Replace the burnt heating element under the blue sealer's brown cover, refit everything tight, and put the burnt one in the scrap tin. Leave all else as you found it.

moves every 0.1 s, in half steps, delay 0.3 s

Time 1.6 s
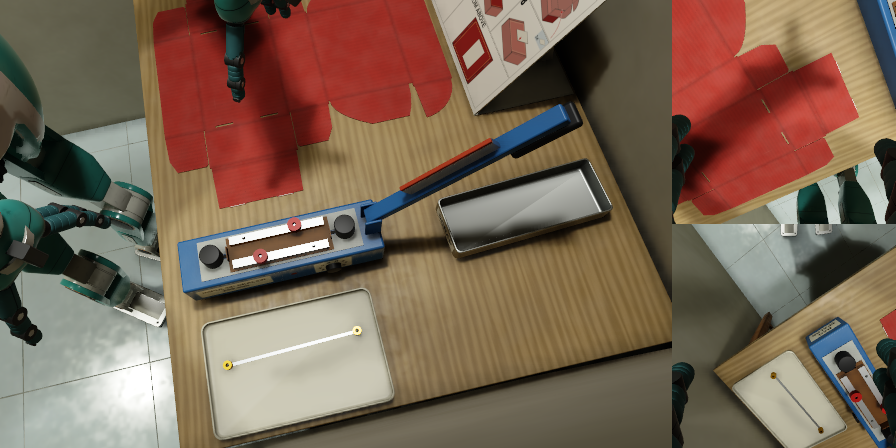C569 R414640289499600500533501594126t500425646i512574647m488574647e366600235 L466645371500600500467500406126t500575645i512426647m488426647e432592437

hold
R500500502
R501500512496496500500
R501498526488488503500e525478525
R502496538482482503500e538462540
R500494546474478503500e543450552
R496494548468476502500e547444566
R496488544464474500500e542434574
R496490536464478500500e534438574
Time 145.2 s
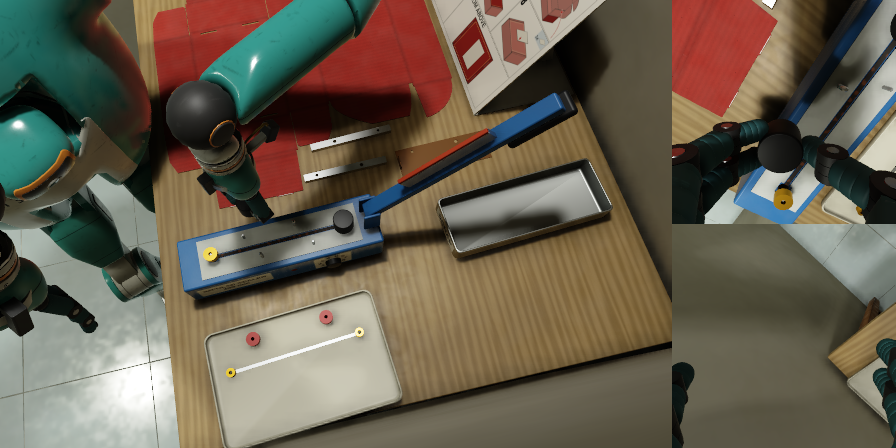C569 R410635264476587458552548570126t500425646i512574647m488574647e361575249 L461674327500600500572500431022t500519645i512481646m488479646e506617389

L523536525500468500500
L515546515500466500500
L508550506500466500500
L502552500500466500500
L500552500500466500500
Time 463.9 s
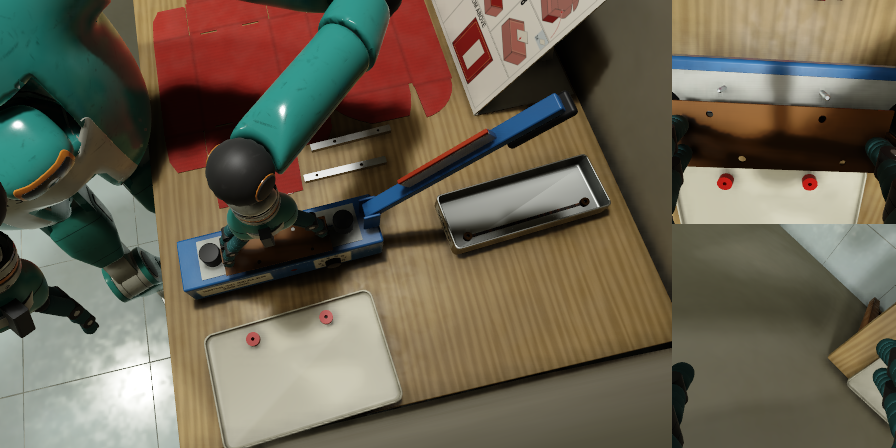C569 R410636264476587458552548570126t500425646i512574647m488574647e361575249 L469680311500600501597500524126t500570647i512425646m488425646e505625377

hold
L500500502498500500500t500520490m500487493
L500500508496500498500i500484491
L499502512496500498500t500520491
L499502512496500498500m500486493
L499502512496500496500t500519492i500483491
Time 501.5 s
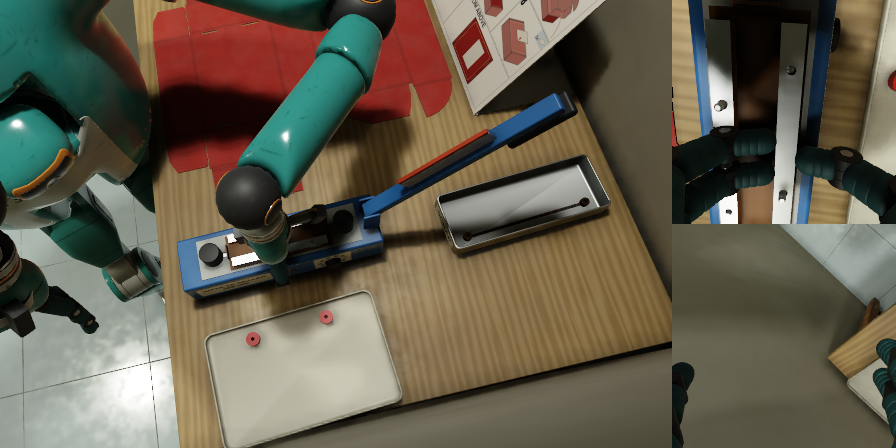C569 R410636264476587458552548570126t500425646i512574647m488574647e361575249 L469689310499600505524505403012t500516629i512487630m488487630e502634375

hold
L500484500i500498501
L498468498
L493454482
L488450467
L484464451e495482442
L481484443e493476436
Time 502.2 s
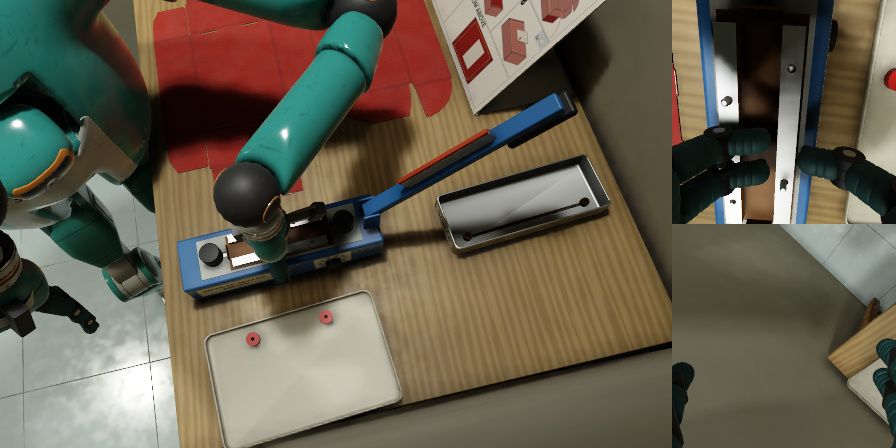C569 R410636264476587458552548570126t500425646i512574647m488574647e361575249 L469686310499600505524505403017t500517629i512483631m488483630e503632374

L481496447e489484444
L486496459
L493500478
hold
hold
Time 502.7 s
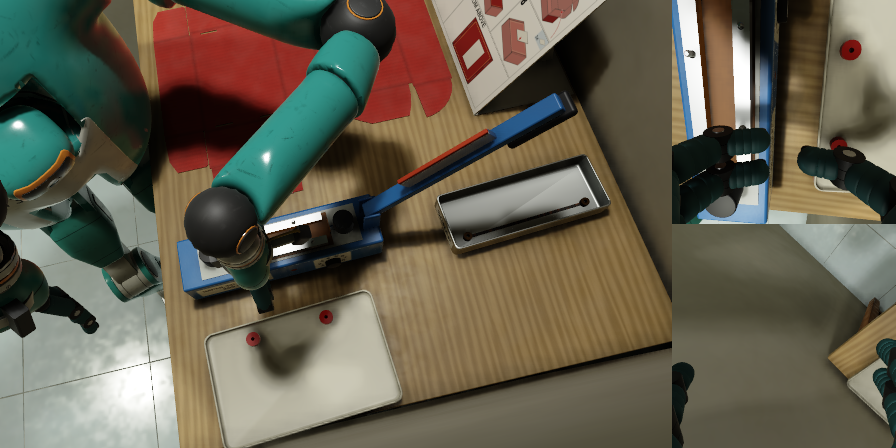C569 R410635264476587458552548570126t500425646i512574647m488574647e361575249 L464678297499600505524505403017t500517629i512483631m488483631e500627359

L500500500
Lt500501501
Lt500507507i500494506m500494506
Lt500523516i500476515m500476516
Lt500542517i500456517m500456517
Lt500546509i500452508m500452508
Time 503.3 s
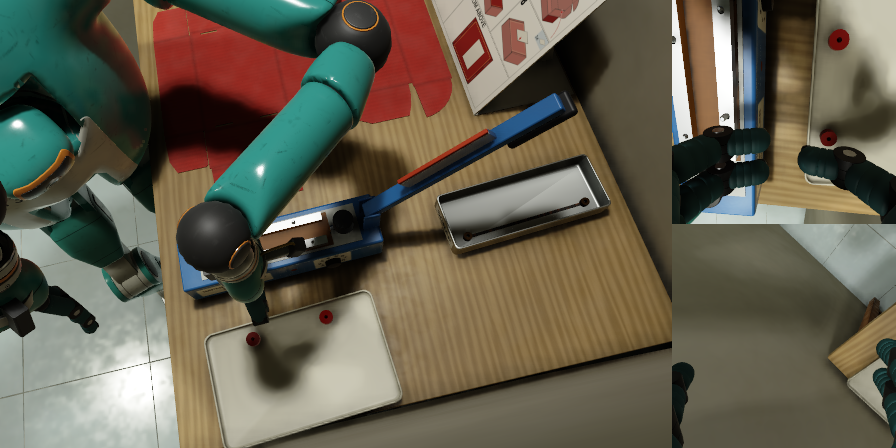C569 R410636264476587458552548570126t500425646i512574647m488574647e361575249 L464678295499600504524505403020t500519631i512482632m488482632e500627358

Lt500535500m500467500
Li500484497m500484497
hold
hold
Li500499500m500499500
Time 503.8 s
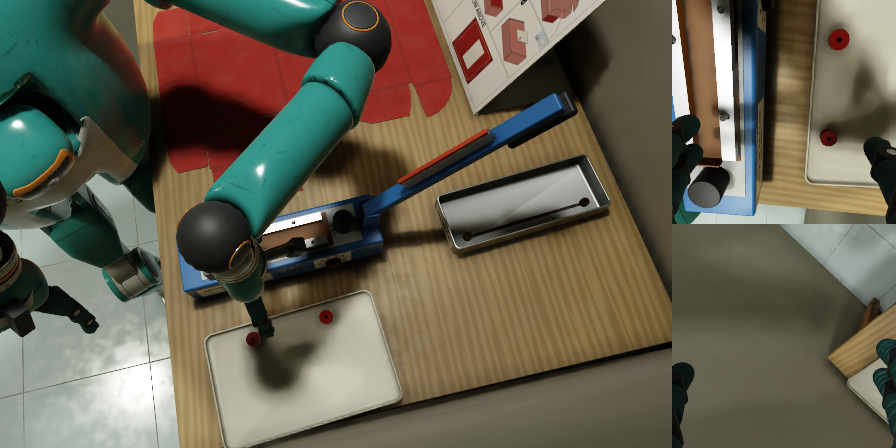C569 R410636264476587458552548570126t500425646i512574647m488574647e361575249 L464678295499600504524505403126t500573646i512429647m488428647e500627358

L500500498500496500500t500495500i500505500m500505500
L495496486500480500500t500487500i500513500m500513500
L491494474498460500500t500488500
L488494465498440498500t500491500i500511500m500511500
L488498459498426498500t500493500i500512500m500512500
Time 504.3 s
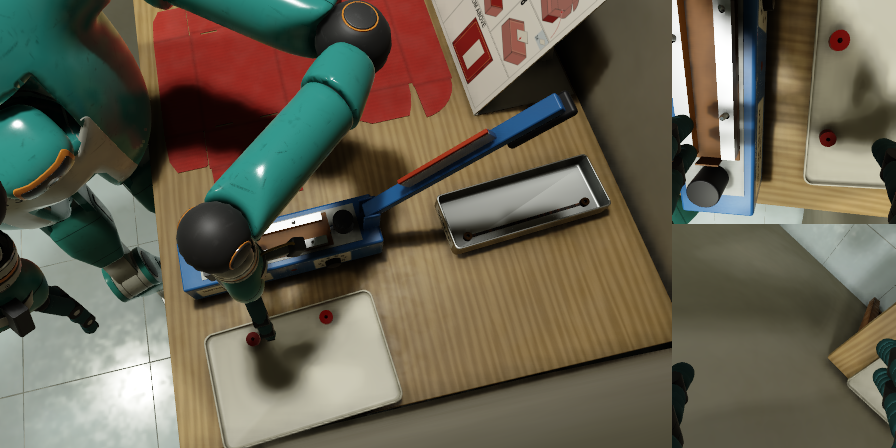C569 R410636264476587458552548570126t500425646i512574647m488574647e361575249 L463678295499600505527505404124t500571646i512430647m488430647e500627358

L486506457498418500500i500512500m500512500
L484514459498412500500t500495500i500512500m500512500
L488526467498410498500t500494500i500512500m500512500
L491538474498410498500t500492500i500512500m500512500
L495548486498410498500t500491500i500512500m500512500
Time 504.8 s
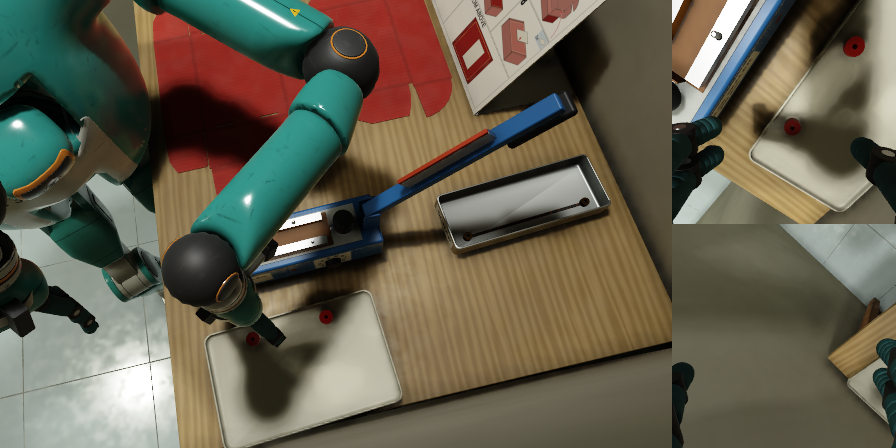C569 R410636264476587458552548570126t500425646i512574647m488574647e361575249 L460678284498600502579503439090t500557646i512450647m488450647e496629350

L500550494498412498500t500491500i500512500m500512500
L500548498500416498500t500491500i500512500m500512500
L500542500500422498500t500491500i500511500m500510500
L500534500500436498500t500489500i500505500m500505500
L500526500500454500500t500488500i500504500m500504500
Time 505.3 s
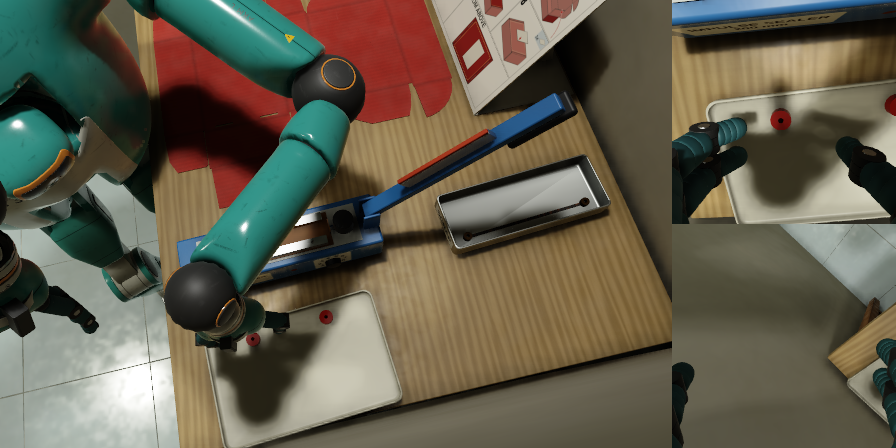C569 R410636264476587458552548570126t500425646i512574647m488574647e361575249 L458691280499600500597501525058t500544646i512469647m488469647e491639347

L500514500500476500500t500488500
Lt500497499i500504499m500504499
Lt500491497i500508498m500508498
Lt500496499i500502500m500502500
L500502500t500498501i500499501
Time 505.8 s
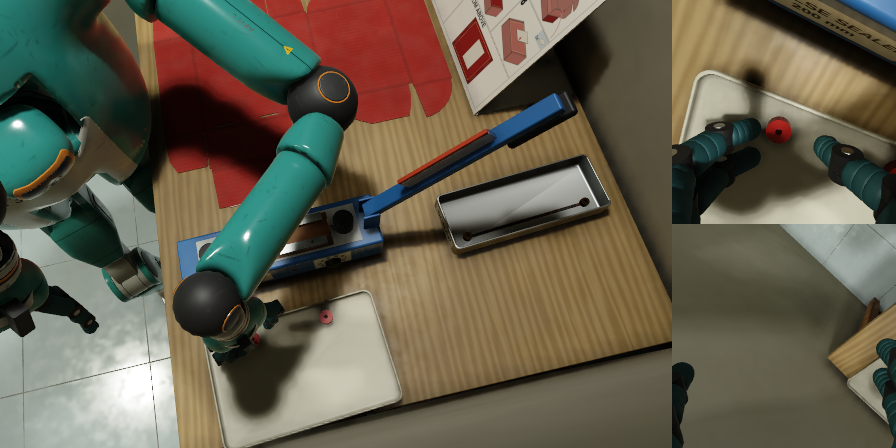C569 R410636264476587458552548570126t500425646i512574647m488574647e361575249 L458697280500600500582500558035t500529646i512476647m488476647e489644347

L498514500t500501501i500499501m500499501
L498526498t500495499i500504499m500504499
L498530498t500498500i500499500m500499500
L500524498
L500514500
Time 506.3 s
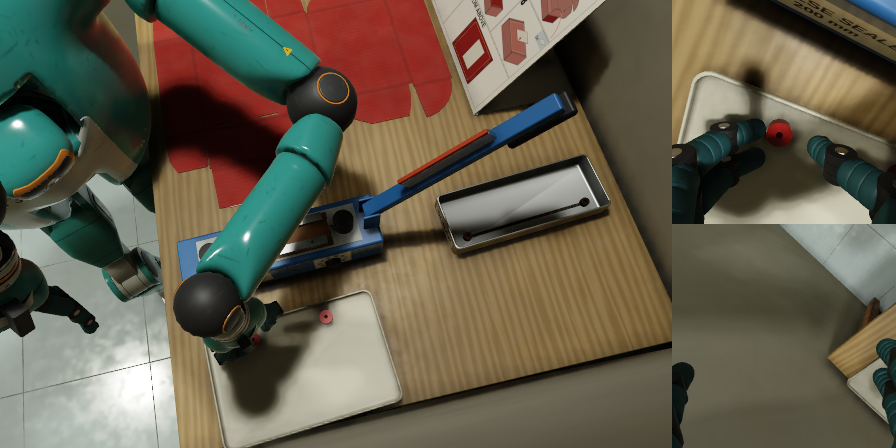C569 R410636264476587458552548570126t500425646i512574647m488574647e361575249 L458699280500600500582500557028t500524645i512480646m488480646e489645347

hold
hold
Lt500496500i500504500m500504500
Lt500495500i500505500
Lt500495500m500504500
Lt500495500i500505500m500504500
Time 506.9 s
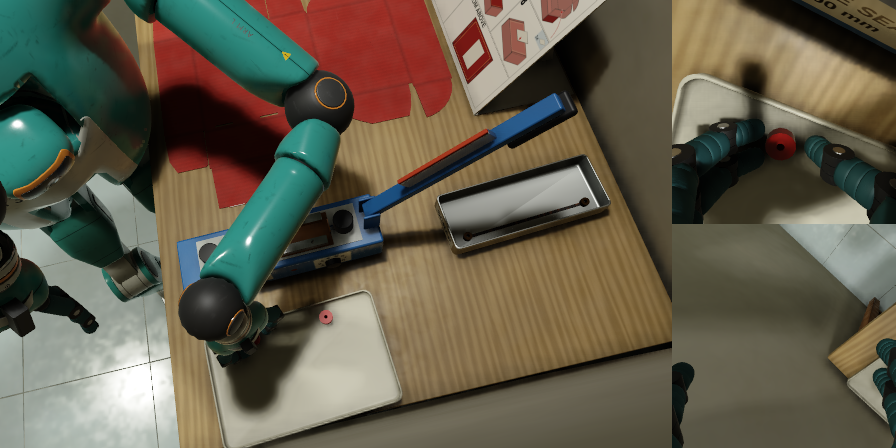C569 R410636264476587458552548570126t500425646i512574647m488574647e361575249 L458703279500600500582500557028t500523645i512478646m488478646e488647347

Lt500495500i500505500m500504500
Lt500495500i500505500m500504500
Lt500501500i500502500m500505500
Lt500498499i500502499m500501499
Lt500492497i500506498m500504498
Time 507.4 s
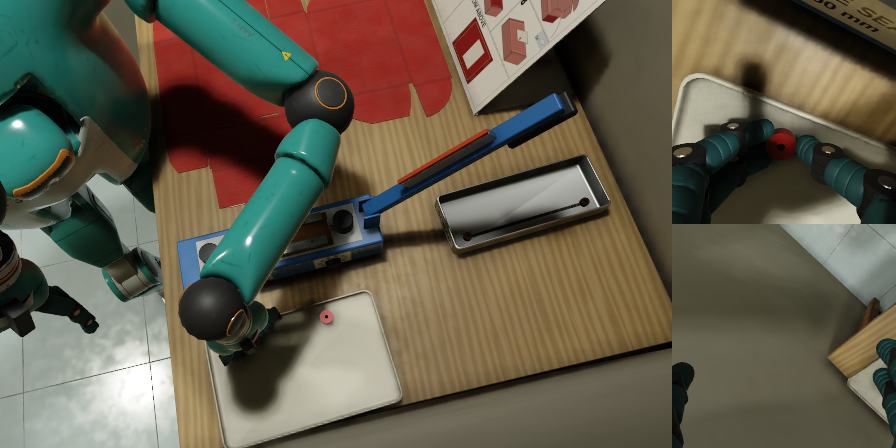C569 R410636264476587458552548570126t500425646i512574647m488574647e361575249 L458703279500600500582500557014t500516646i512485647m488484646e488647348

Lt500486495i500509497m500507497
Lt500487495m500508497
Li500510496m500509497
hold
Lt500488495
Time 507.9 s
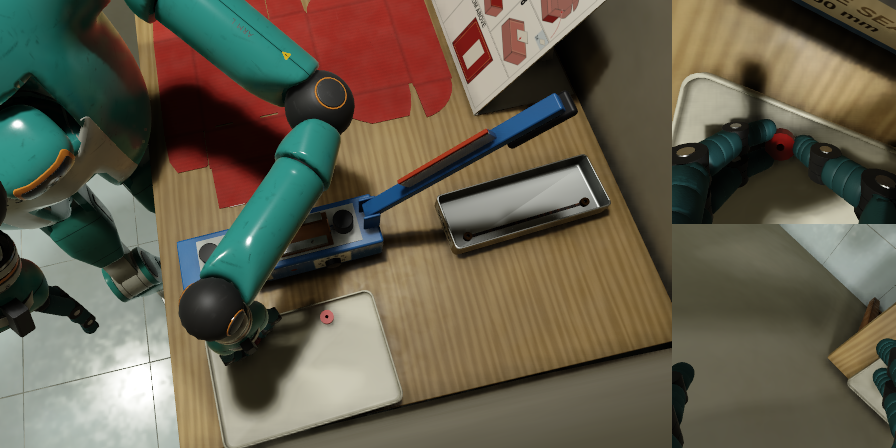C569 R410636264476587458552548570126t500425646i512574647m488574647e361575249 L458703279500600500582500557011t500514645i512486647m488486646e488647348

Lm500509497
L500498500i500511496m500510497
L500482500
L500462500t500487494m500510496
L498440500
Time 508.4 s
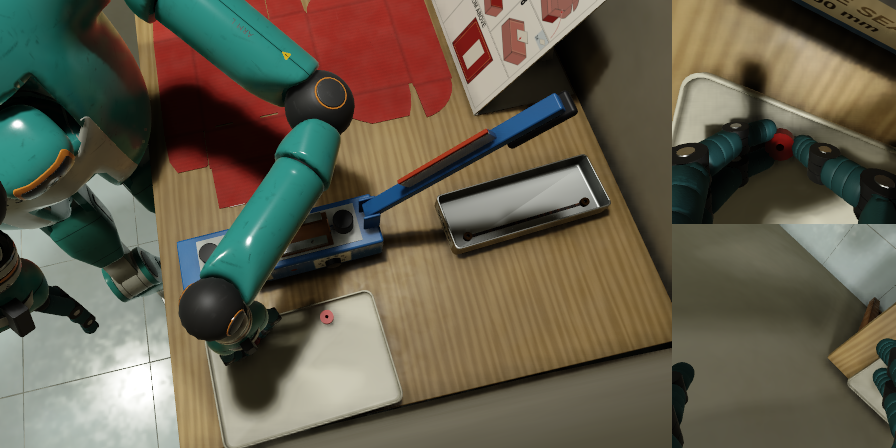C569 R410636264476587458552548570126t500425646i512574647m488574647e361575249 L458703279500600500582500557011t500514645i512487646m488486646e488647348

L498424502
L500410510
L505410524500498500500e524448509
L511434552e536450536
L516466577e539470564
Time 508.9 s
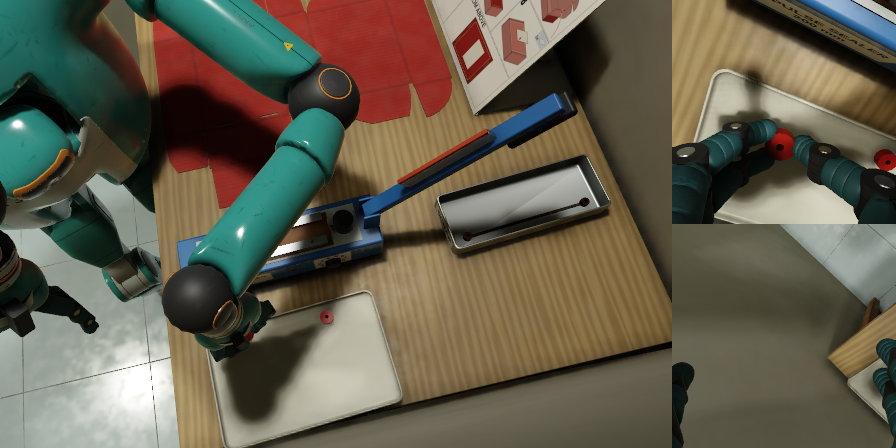C569 R410636264476587458552548570126t500425646i512574647m488574647e361575249 L458685280500600500582500557010t500514645i512487646m488486646e491639346

L516488585
L516496577
L513502563
L510502550
L508502538
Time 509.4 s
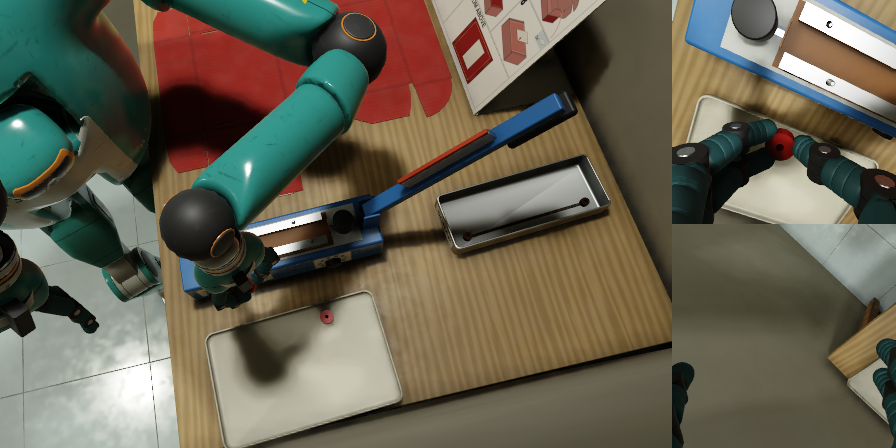C569 R410636264476587458552548570126t500425646i512574647m488574647e361575249 L461676297501600499581500558010t500514645i512487646m488486646e498632358

L505500526
L503500514
hold
hold
hold
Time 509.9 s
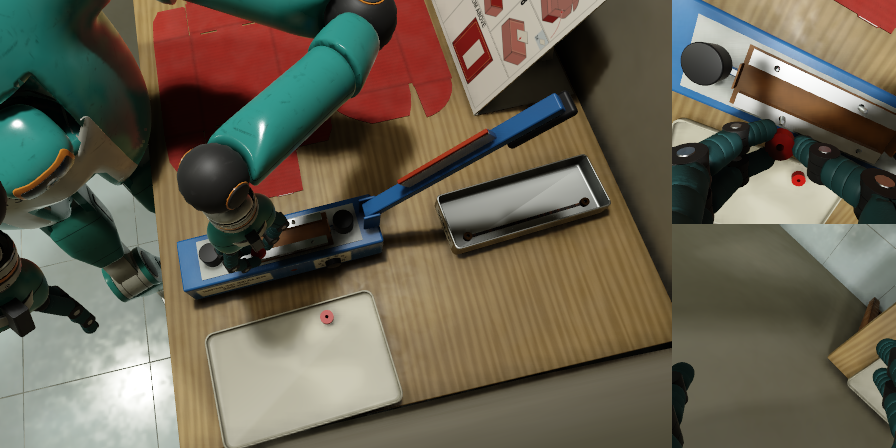C569 R410636264476587458552548570126t500425646i512574647m488574647e361575249 L464676308500600500581500558010t500514645i512487646m488486646e502631370

L500502500
L498508502
L498510502
L498510502
L498512502
L498512504
L498510502
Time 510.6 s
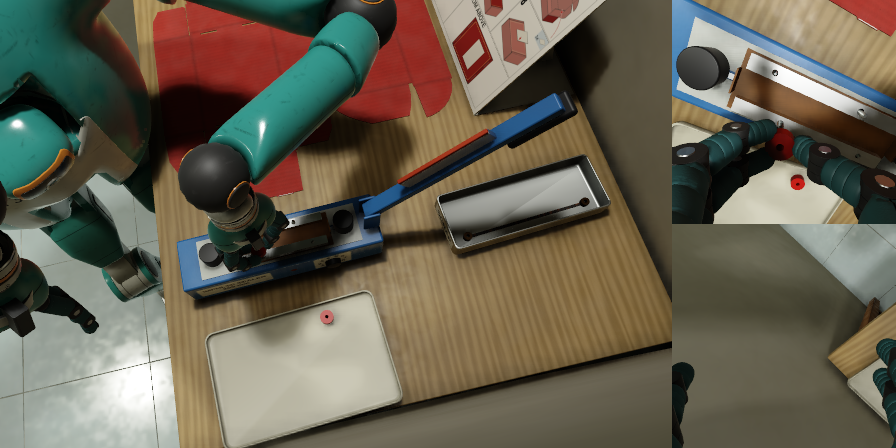C569 R410636264476587458552548570126t500425646i512574647m488574647e361575249 L463677308500600500581500558010t500514645i512487646m488486646e502632371

L500510500
L500512500
L500512500
L500512500
L500512500
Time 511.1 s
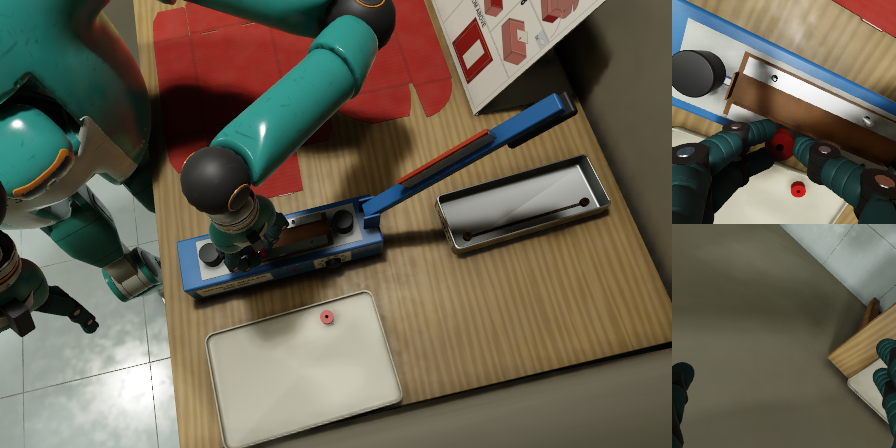C569 R410636264476587458552548570126t500425646i512574647m488574647e361575249 L463681309500600500581500558010t500514645i512487646m488486646e502633372

L500512500
L500500500
hold
hold
hold
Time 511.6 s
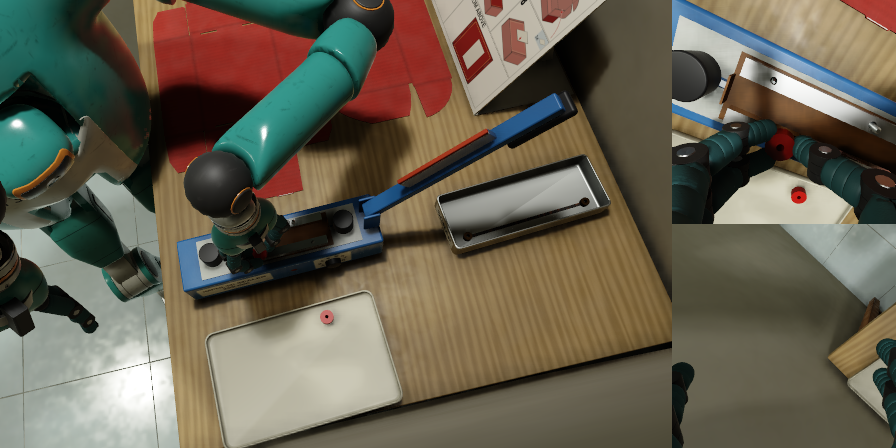C569 R410636264476587458552548570126t500425646i512574647m488574647e361575249 L463683309500600500581500558010t500514645i512487646m488487646e502634372

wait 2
L500500498
L500500498500506500500t500488495i500510496m500508497
L500500498500544500500
L500500496500586500500t500489496m500507498
L500500496500604498500t500490496i500509497
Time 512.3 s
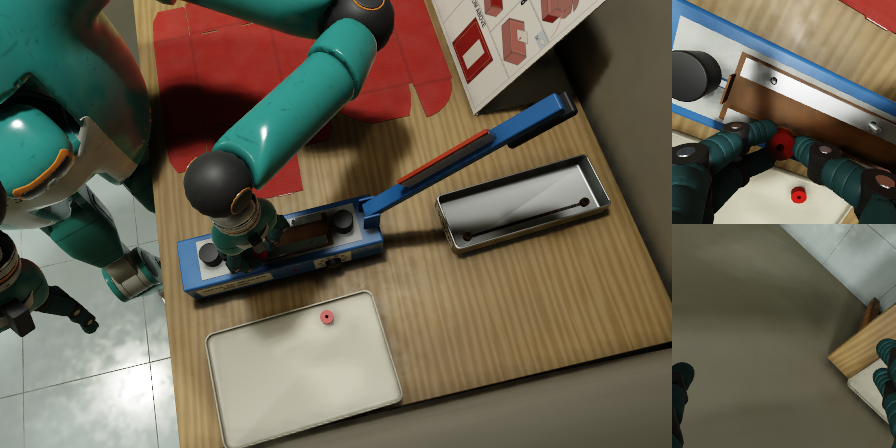C569 R410636264476587458552548570126t500425646i512574647m488574647e361575249 L463682309500600500582500558010t500514645i512487646m488487646e502634372

L500500496500608498500
L500502496500608500500
L500502496500608500500
L500500496500608498500
L498500496500610498500
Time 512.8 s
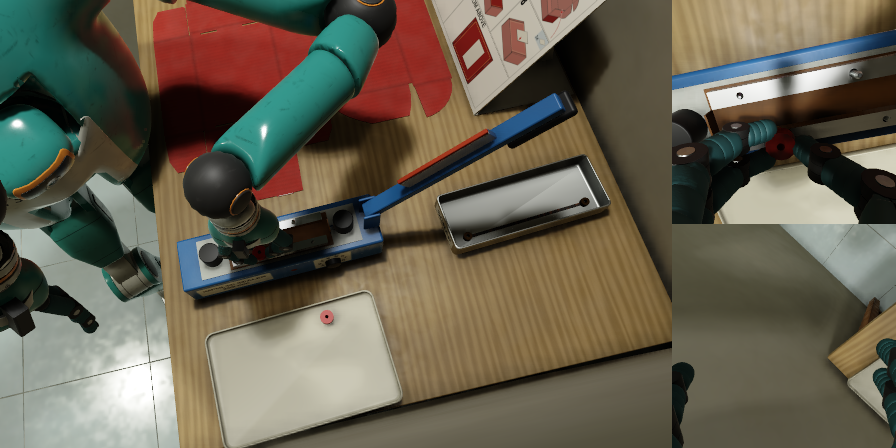C569 R410636264476587458552548570126t500425646i512574647m488574647e361575249 L463682308500600500598500479011t500514645i512487646m488487646e502631371

L498502496500610500500
L498502498500608500500
L498500498500608498500
L498500498500608498500
L498502498500610498500
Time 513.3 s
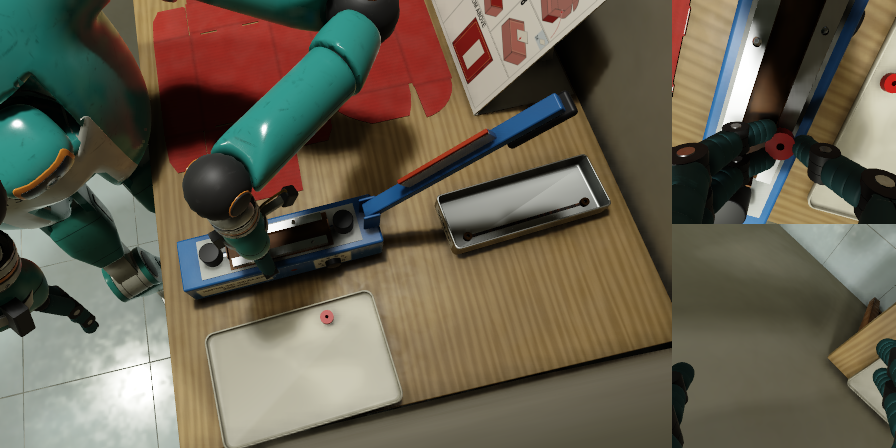C569 R410636264476587458552548570126t500425646i512574647m488574647e361575249 L463683308500600500544500410011t500514645i512487646m488487646e503629371

L498502498500610500500
L498500500500608500500
L498500500500608498500e502484498
L498502500500610498500
L498502500500610500500
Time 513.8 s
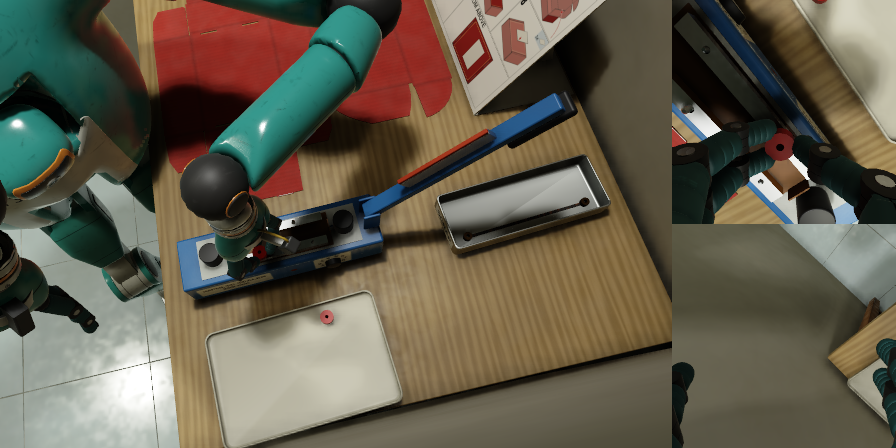C569 R410636264476587458552548570126t500425646i512574647m488574647e361575249 L462683308500600500439500421011t500514645i512487646m488487646e503625370

L500500500500608500500
L500500500500608500500
L500502500500608498500
L500502500500608498500
L500500500502610500500
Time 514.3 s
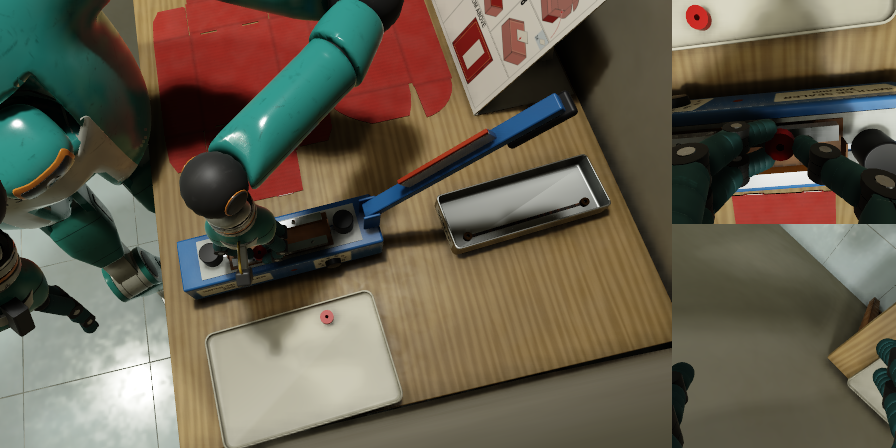C569 R410636264476587458552548570126t500425646i512574647m488574647e361575249 L462683308500600499401500510011t500514645i512487646m488487646e504622371

L502500500502610500500
L502502500500610500500
L502500500500608500500e502486500
L502500498500608498500
L502502498500602498500t500493497i500506497m500505498
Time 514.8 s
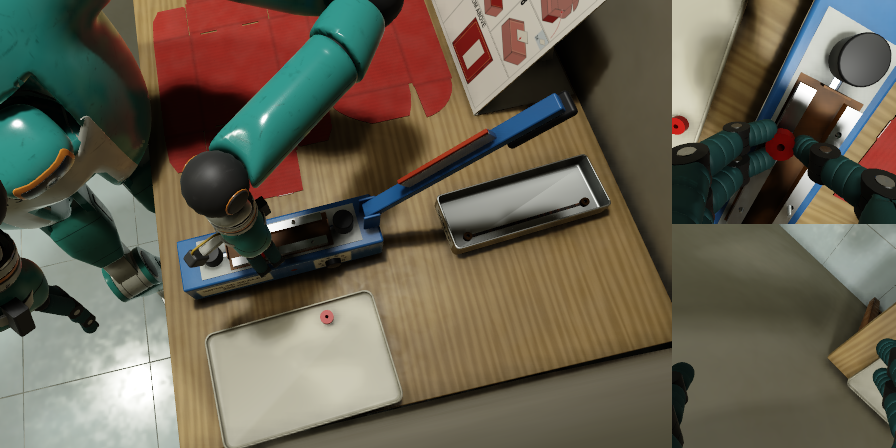C569 R410636264476587458552548570126t500425646i512574647m488574647e361575249 L462683309500600500456500590011t500514645i512487646m488487646e504620371

L500500498500566500500t500497499i500502499m500501499
L500498500500520500500t500501500i500499500m500499500
L500496500500462500500t500502500i500498500m500497500
L498496500500416500500t500503500i500497500m500496500
L498496500500394502500t500503500i500496500m500496500
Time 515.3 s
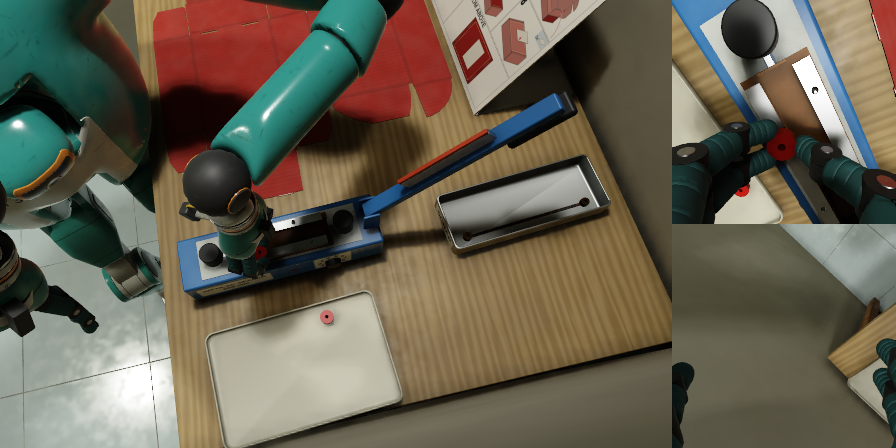C569 R410636264476587458552548570126t500425646i512574647m488574647e361575249 L463683309500600499533501594012t500516645i512487646m488487646e505618371

L498498500500390502500t500504499i500494500m500495500
L498500498500392502500t500503499
L498500498500392500500t500502500i500497500e498502498
L498500498500390500500
L498500498498392500500
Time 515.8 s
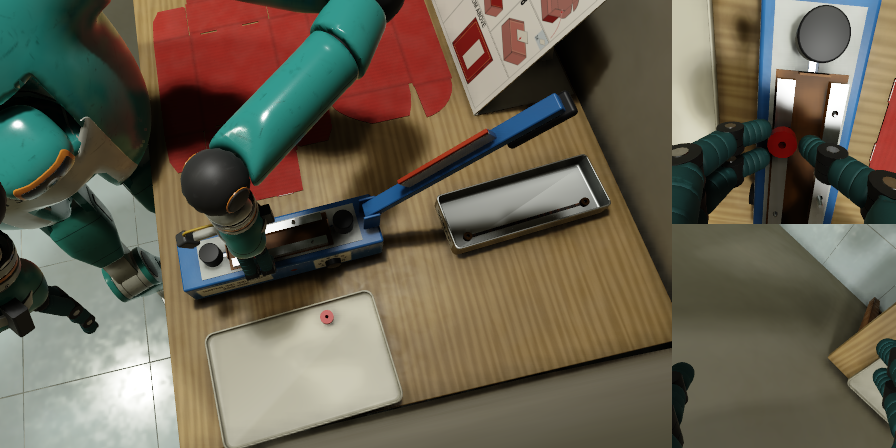C569 R410636264476587458552548570126t500425646i512574647m488574647e361575249 L462682309500600500463500593021t500520645i512482646m488482646e504619371

L498502498498392502500
L500500498500390502500
L500500498500390502500
L500500498500392500500
L502500498500392500500
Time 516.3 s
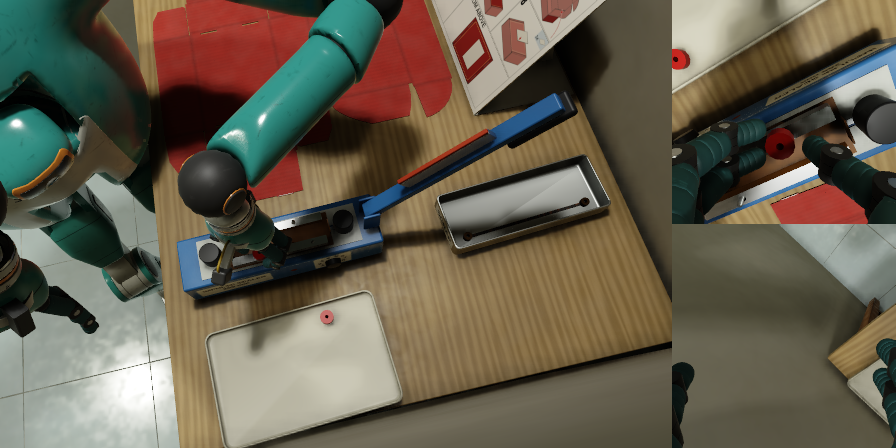C569 R410636264476587458552548570126t500425646i512574647m488574647e361575249 L462682308500600499402500519026t500522645i512479646m488479646e504621370

L502500498500392500500
L502500500500392502500
L502500498498392502500e500504502
L502500500498390500500
L502500500500390500500
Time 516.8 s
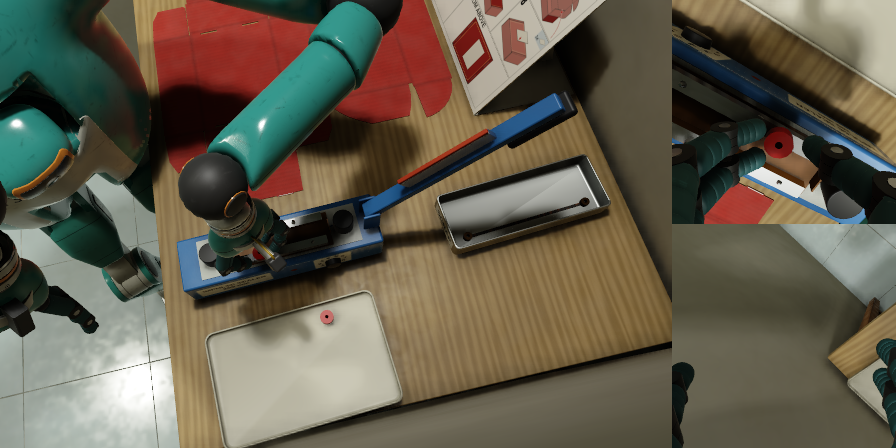C569 R410636264476587458552548570126t500425646i512574647m488574647e361575249 L462682308500600500440500420026t500522645i512479646m488479646e503625370

L502500500500392502500
L504500500500392502500
L504500502500392500500
L502502502500392500500
L500500502500392500500
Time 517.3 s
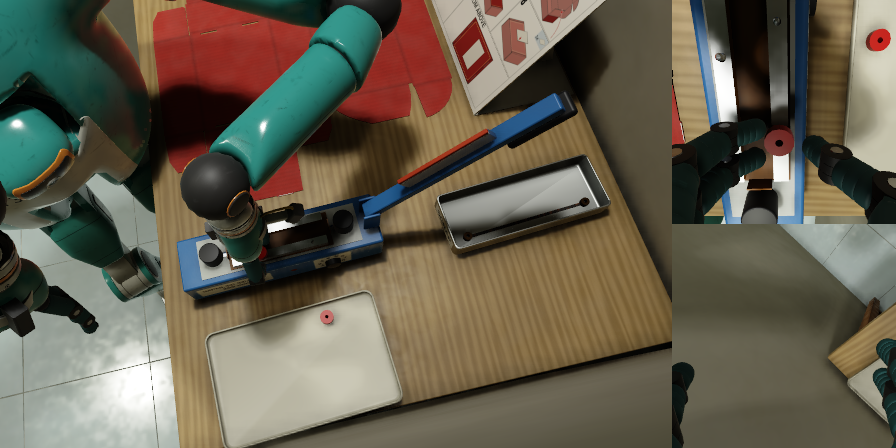C569 R410636264476587458552548570126t500425646i512574647m488574647e361575249 L463682308500600499536500407026t500522645i512479646m488479646e503627371

L500500502500392502500
L500502502498392502500
L500504502500390500500t500498500i500502500m500502500
L500502502500392500500t500497500e498508500
L500502502500398500500i500503500
